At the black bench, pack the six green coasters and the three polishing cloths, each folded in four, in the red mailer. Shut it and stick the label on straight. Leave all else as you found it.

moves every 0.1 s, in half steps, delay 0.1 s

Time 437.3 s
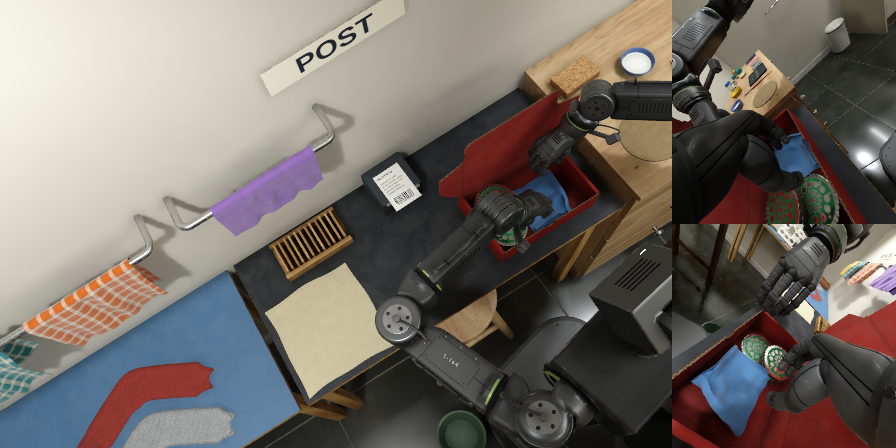C567 R564837405498600499414498449031t513518605i518561605m503561605r489561602l477563592e654787398 L550835369502600501416502446040t513487604i518434605m504434605r489434602l476432592e477798304

R501490493 L432492457498486499500
R502490494 L430494458498486499500t500501500i500499500
R501490496 L430492458500486500500e468492430
R501492496 L430492458500488500500t500501500m500499500r500499500l501499500
R500492494 L436492461500488500500
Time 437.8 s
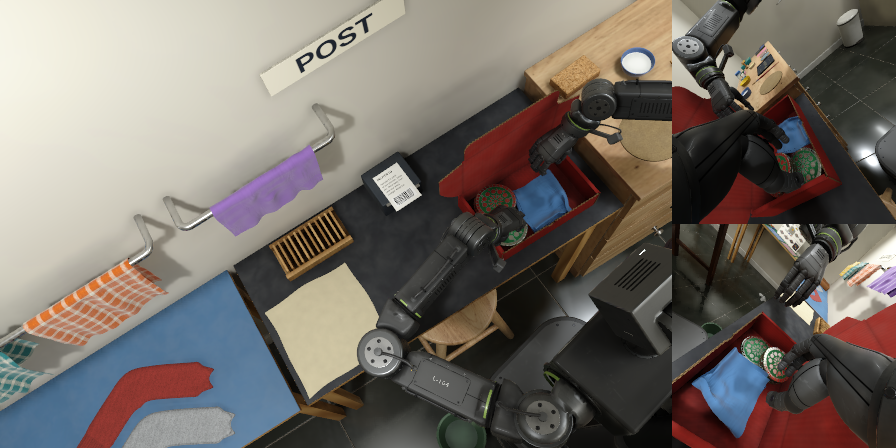C567 R564836404498600499414498449031t513518605i518561605m503561605r489561602l477563592e655787398 L535833361502600502422503438042t513488604i518433605m504433605r489433602l476431592e469798289

R501494493 L442494466500490500500
R500494494 L454496474500492500500
R501496496 L466496478500494500500
L481496486
L491498492
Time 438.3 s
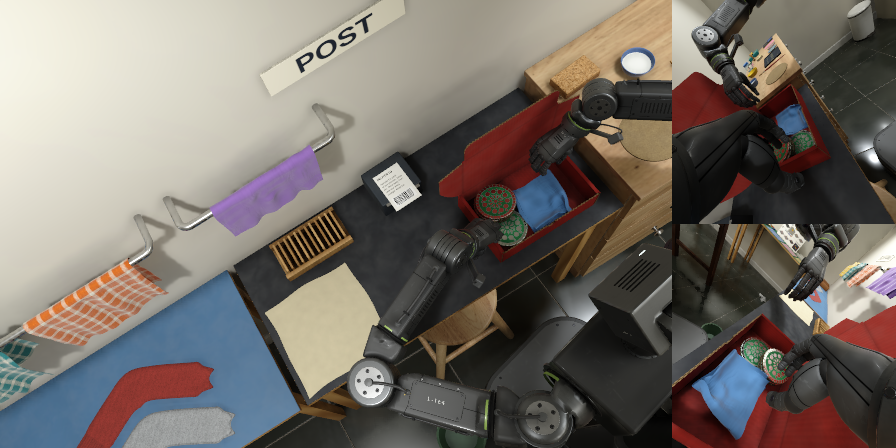C567 R564834403498600499414498449031t513518605i518561605m503561605r489561602l477563592e655787398 L523832354502600503427503432043t512489604i518433605m504432605r489432602l477430592e465797277

hold
hold
L481502491500492500500t500502500i500497500m500498500r500498500l500498500
R500498497 L461506484500482500500t500503500
L434510475500472500500t500505500i500495500m500495500r500495500l500498500
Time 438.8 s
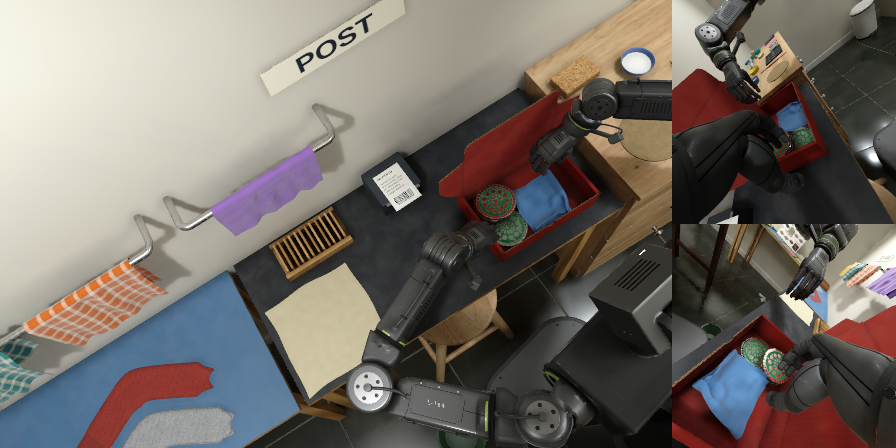C567 R564834403498600499414498449031t513518605i518561605m503561605r489561602l477563592e655787398 L520832353502600502429503430045t512490604i518431605m503431605r489431602l477429592e464797275

L417512470500464500500t500502500i500498500m500498500r500498500l500498500
L405514466500460500500t500506500i500495500m500494500r500494500l500497499e494496415
L401516465500456500500t500502500i500498500m500498500r500498500e498494416
L398516465500456500500t500507500i500493500m500493500r500493500l500494498
L400518466500456500500t500502500i500498500m500498500r500498500l500497499
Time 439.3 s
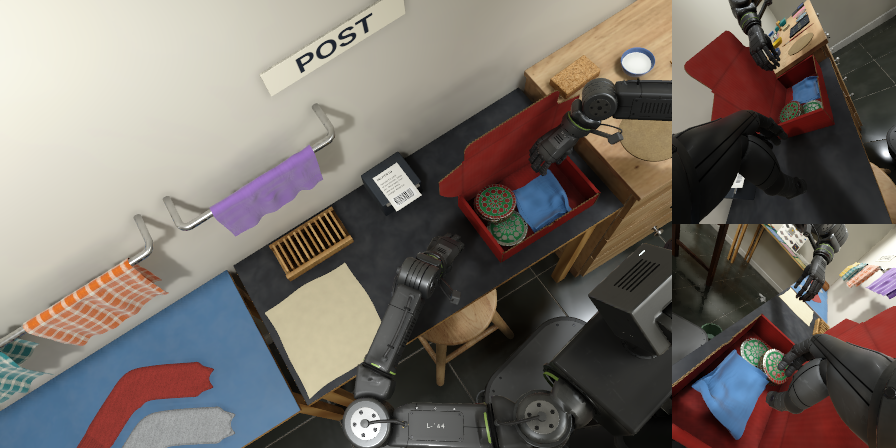C567 R564834403498600499414498449031t513518605i518561605m503561605r489561602l477563592e655787398 L501835347502600503451504413057t512495604i518426606m503426605r489425602l477425591e463797259

L404520467500456500500t500507500i500494500m500494500r500494500l500494498
L408524468498456499500t500503500i500498500m500498500r500498500l500498499
L410528470498456499500t500506500i500494500m500494500r501494500l500495498
L409530471498456499500t500502500i500497500m500497500r501497500l500498499
L410534472498456499500t500504500i500496500m500495500r500496500l500496498
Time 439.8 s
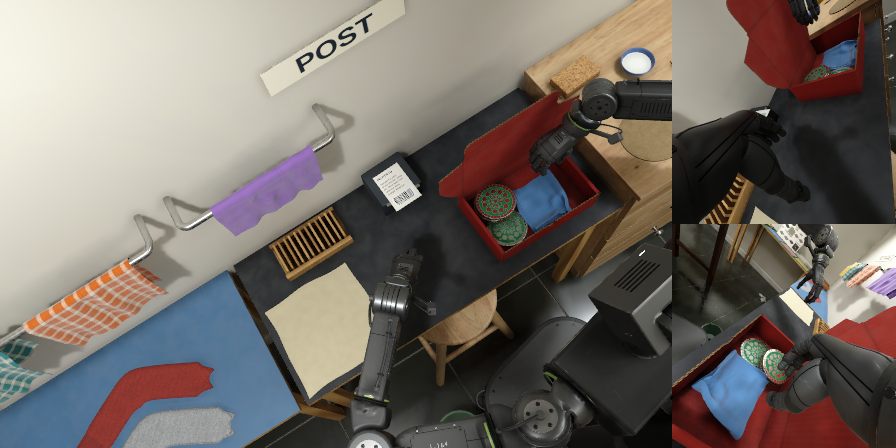C567 R564834403498600499414498449031t513518605i518561605m503561605r489561602l477563592e655787398 L481840341502600503482503402073t512503604i518418606m503418605r490418603l477418589e464797244

L413538472498456499500
L416540475498456499500t501504499i500497499m500496500r500496500l499497499
L419542475500454500500
L425544477500454500500t500503499i500497499m500497500r500497499l500498499
L430546479500456500500t500501500i500498500m500499500l500499499
